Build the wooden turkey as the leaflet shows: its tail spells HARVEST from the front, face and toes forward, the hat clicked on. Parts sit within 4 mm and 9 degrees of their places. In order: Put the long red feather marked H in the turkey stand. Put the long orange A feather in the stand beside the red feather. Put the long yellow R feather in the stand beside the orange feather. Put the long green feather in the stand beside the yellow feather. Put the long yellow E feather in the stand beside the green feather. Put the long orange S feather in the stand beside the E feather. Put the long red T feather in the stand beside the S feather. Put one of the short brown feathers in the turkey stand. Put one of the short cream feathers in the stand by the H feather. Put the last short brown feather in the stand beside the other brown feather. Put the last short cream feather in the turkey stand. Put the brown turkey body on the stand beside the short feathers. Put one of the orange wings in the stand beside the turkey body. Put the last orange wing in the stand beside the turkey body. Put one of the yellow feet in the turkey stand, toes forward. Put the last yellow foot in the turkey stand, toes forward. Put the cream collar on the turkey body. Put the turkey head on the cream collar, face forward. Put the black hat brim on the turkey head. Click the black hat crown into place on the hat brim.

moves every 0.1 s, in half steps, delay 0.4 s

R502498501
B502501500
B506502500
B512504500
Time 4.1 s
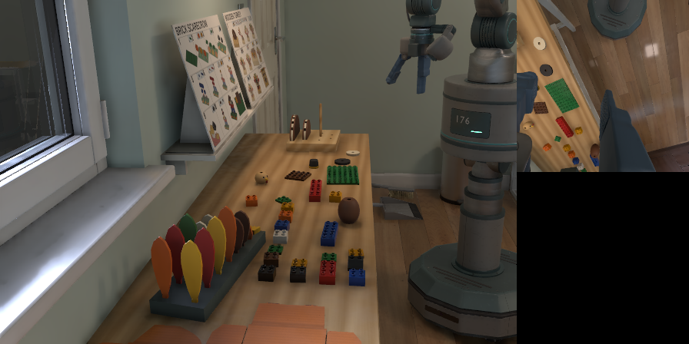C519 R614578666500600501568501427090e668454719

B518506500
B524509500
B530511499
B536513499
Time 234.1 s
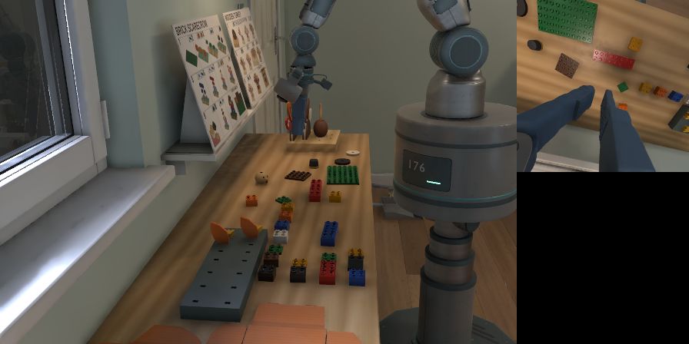C519 R521598630493600503481502402016e579455629

R465518392496500495500
R464518394496500495500
R463518393498498496500
R460518393498498496500
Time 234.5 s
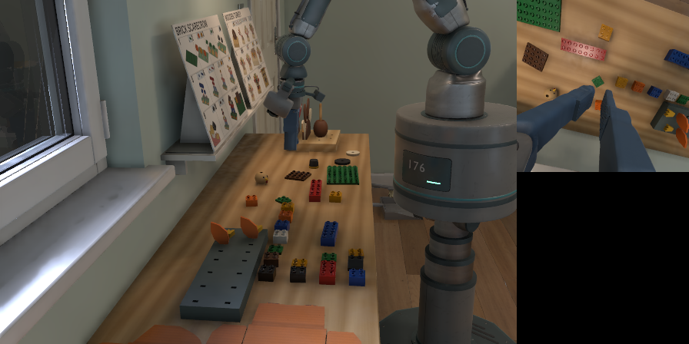C519 R515603608497600502483502402016e571460618

R456516396496498495500
R452514398496498495500
R447512399496498495500
R443512402
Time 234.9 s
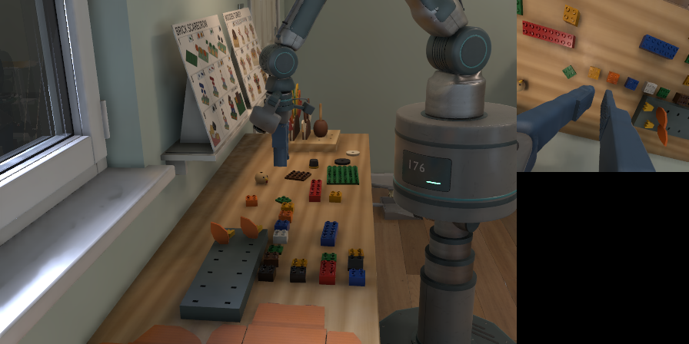C519 R507607585500600502483502401016e564469606

R436510409498500499500
R427506416
R419504425
R417504433
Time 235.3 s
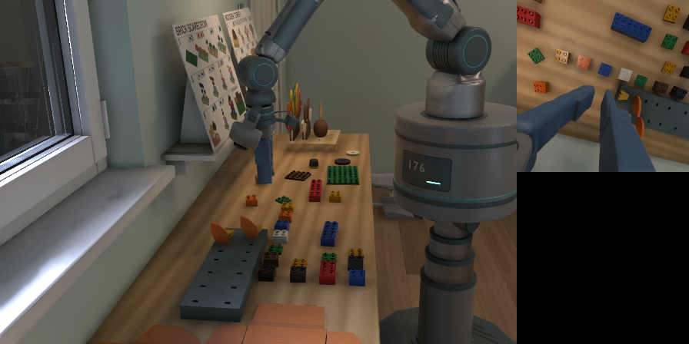C519 R495610565504600501484501401016e557481595

R423508441
R433512449
R450518460
R466520472
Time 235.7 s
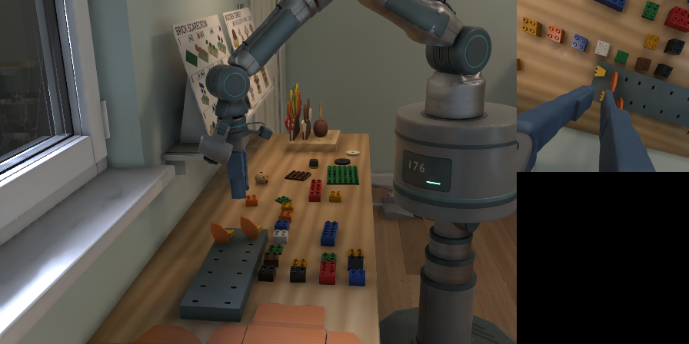C519 R479611548505600501484502401016e549498587

R482520484
R491514495
R500508500
R502500501
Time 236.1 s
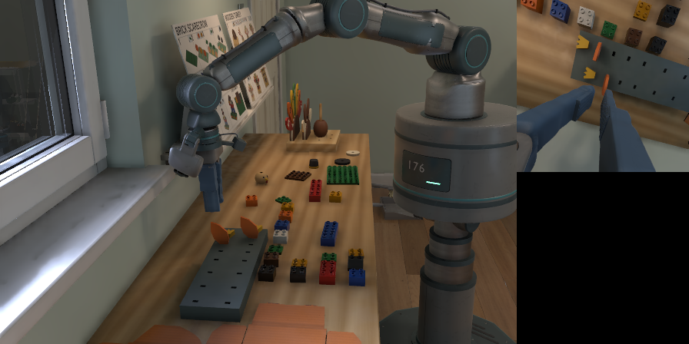C519 R468615539505600501484502401016e544518582

hold
hold
hold
hold
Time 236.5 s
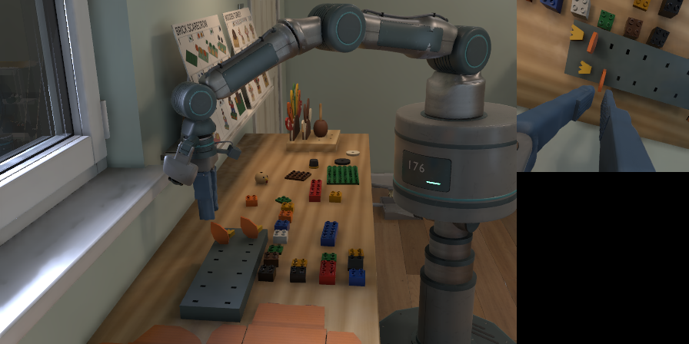C519 R466617539504600500484501401016e543521582

R505496503
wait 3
R504502500
R504510500
R506522501
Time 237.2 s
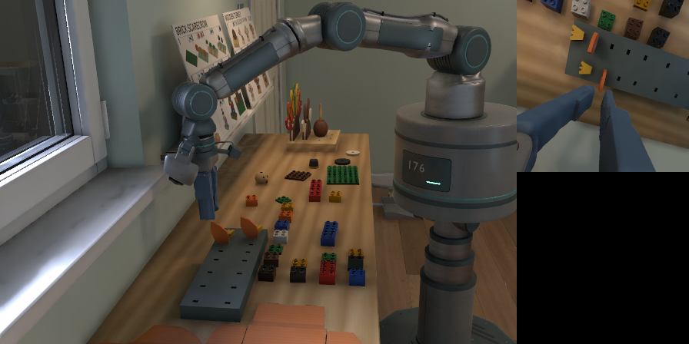C519 R466617539504600500484501401016e543520582

R506532501
R505536503
R505530503
R504518505
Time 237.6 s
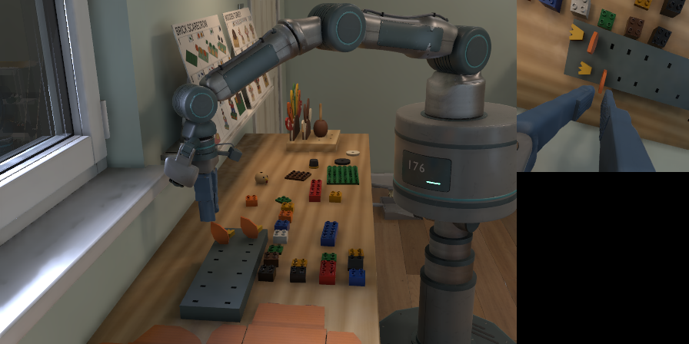C519 R467620539504600500484501401016e543522582

R506510506
R505504503
hold
hold
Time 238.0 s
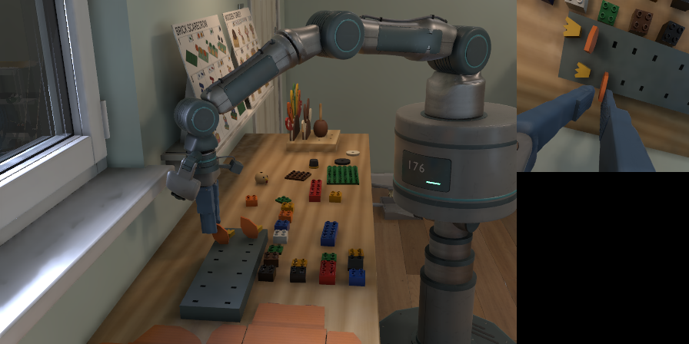C519 R467627539504600500484501401016e542525582

R503498499500502500485
hold
hold
R503496502
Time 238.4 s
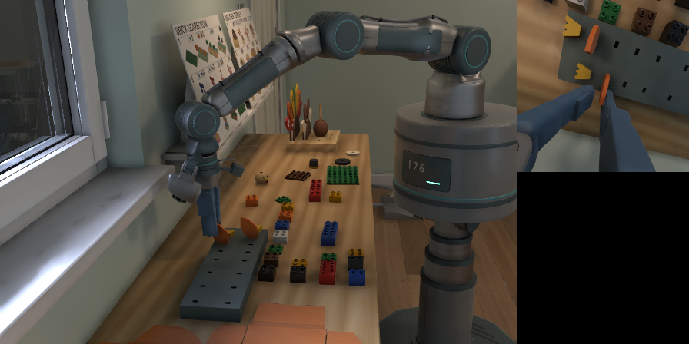C519 R467628540504600500484501401016e542525582

hold
hold
hold
hold
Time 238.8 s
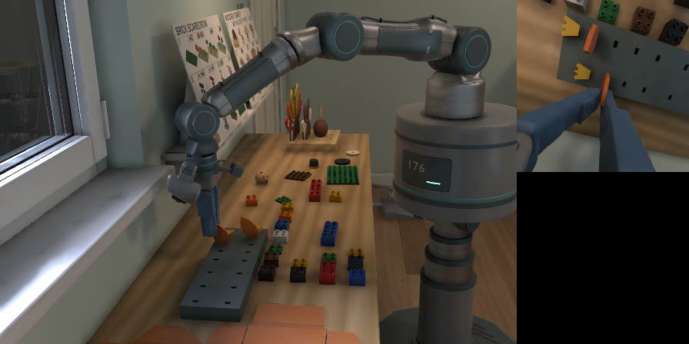C519 R467628540504600500483501401005e542526582

R504488500
R504476500
R504460500
R503446502
R506428506
R513414513
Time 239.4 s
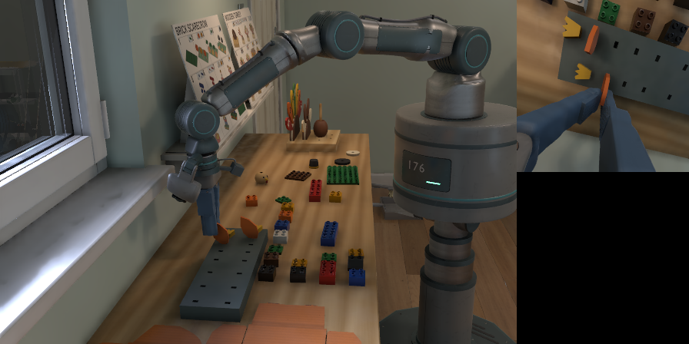C519 R467626540504600500483501401005e542524582

R525408525
R538412537
R549430554
R558450566
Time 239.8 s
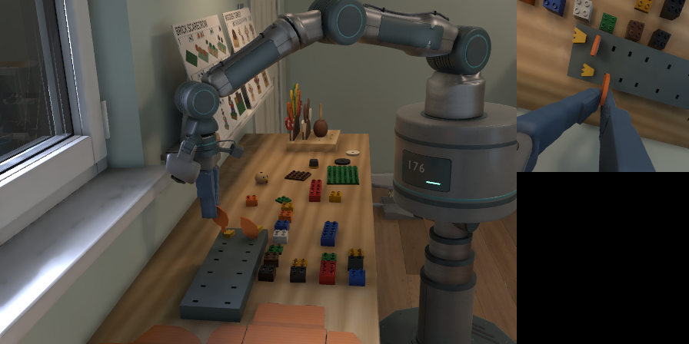C519 R468613541504600500483501401005e544513584

R567472579
R570484585501498498500
R567496593501494498500
R561500596500488500500
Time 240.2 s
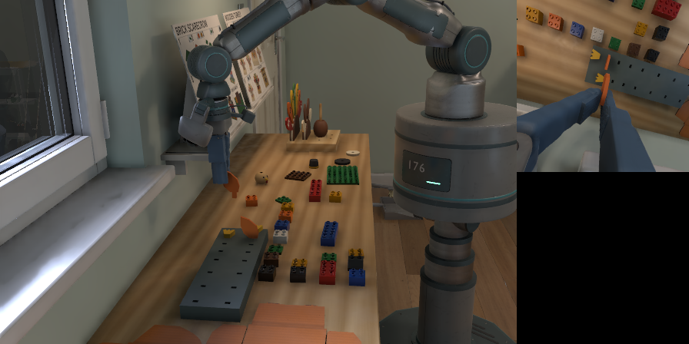C519 R477598551503600500483500401005e552491590

R554504599500478500500
R550504601502468501500
R547504604502464501500
R545504603502464501500
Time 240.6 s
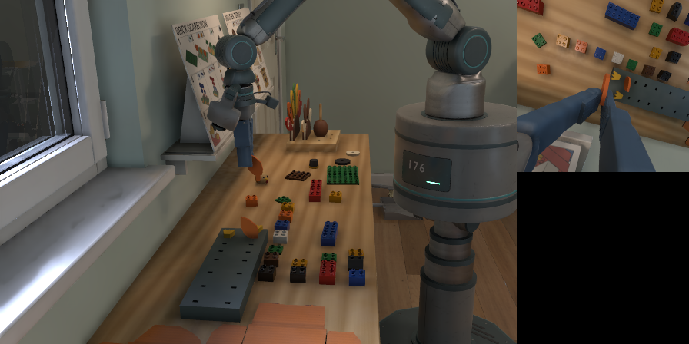C519 R490597570503600499488500401005e559476600

R545506603502464501500
R544508604503462502500
R541506605503462502500
R541506605504462500500
